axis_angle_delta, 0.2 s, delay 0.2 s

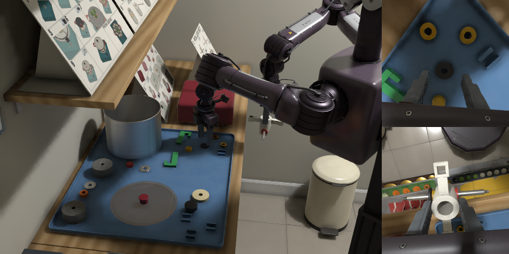R 402 -61 133, 0 1 -100, -50 87 1, 41. L 561 98 44, 0 0 -100, -96 29 0, 50. Base. Camera -435 1202 1008, 59 -61 -52, -72 -70 1

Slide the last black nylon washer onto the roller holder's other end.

right position: 0.0 0.0 0.1; gripper: 3.1
left position: 0.2 -0.1 -2.5; rotation: 0.04 0.20 -0.98 0.5
base: 0.0 0.0 0.0
